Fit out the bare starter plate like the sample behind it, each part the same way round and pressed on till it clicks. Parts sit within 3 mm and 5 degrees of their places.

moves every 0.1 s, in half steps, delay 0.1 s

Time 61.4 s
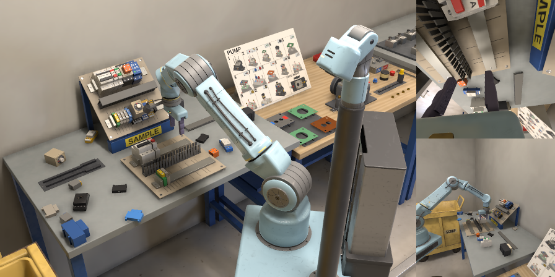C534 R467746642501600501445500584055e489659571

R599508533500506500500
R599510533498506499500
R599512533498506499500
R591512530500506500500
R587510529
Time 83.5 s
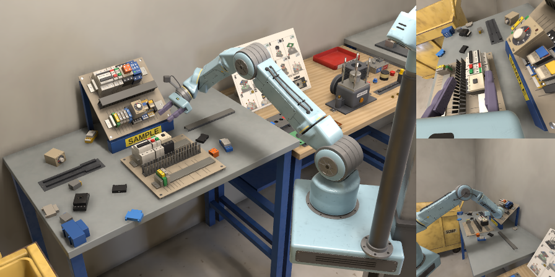C534 R452734648424541450447505585055e533672617

R506468575505530481500
R505484577503532480500
R506490579504534482500
R507492578505536487500
R506492579504536489500
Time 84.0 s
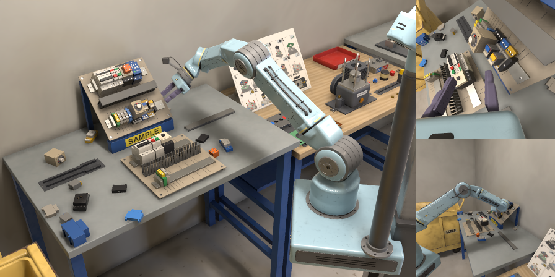C534 R453727668422557475475507597055e533669615

R504494579504536489500
R506492579505536491500
R507490578504536495500
R508492580505538498500
R508492580506538500500
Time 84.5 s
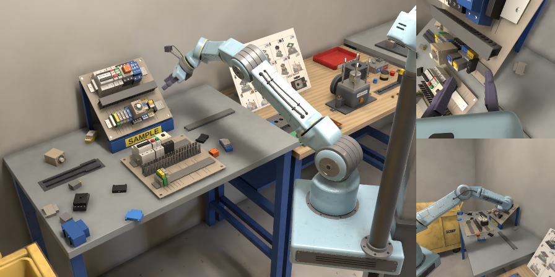C534 R455724690423564504509505599055e531673616

R508490580506538502500
R508492580507538505500
R508500580506538507500
R508522576508534507500
R508550569507530509500
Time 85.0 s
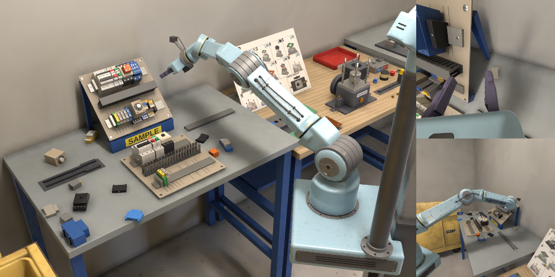C534 R457723711428560534542501591055e529680620

R505580543504520506500e487548517
R502598518e489546513
R499608504502502501500e491544514
R501610503e494546515
R498606499
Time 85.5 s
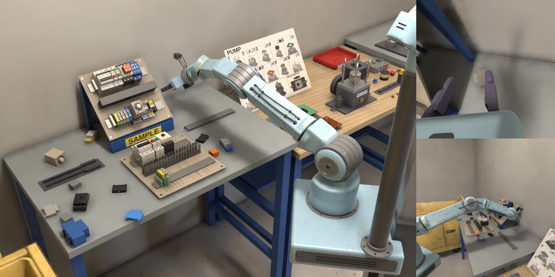C534 R457746719430556544553500585055e526693625

R493600497
R477574498
R467546496
R474520496
R492506499
